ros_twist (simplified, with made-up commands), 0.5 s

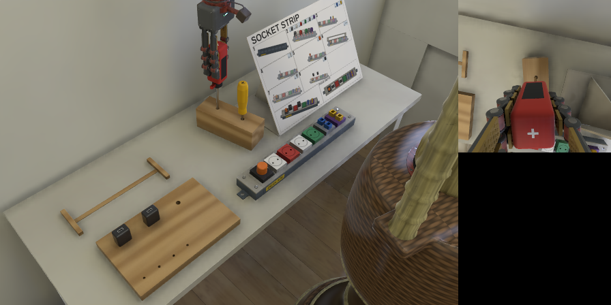R 603 249 221, -2 1 -100, 51 -86 -2, 41. Base. Camera -268 649 879, 62 -31 -72, -44 -90 0

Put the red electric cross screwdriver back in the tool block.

twist: {linear: {x: 0.001, y: 0.000, z: -0.084}, angular: {x: 0.00, y: 0.00, z: 0.00}}
gripper: {position: 0.032}
cmd_vel: {linear: {x: 0.000, y: 0.000}, angular: {z: 0.000}}
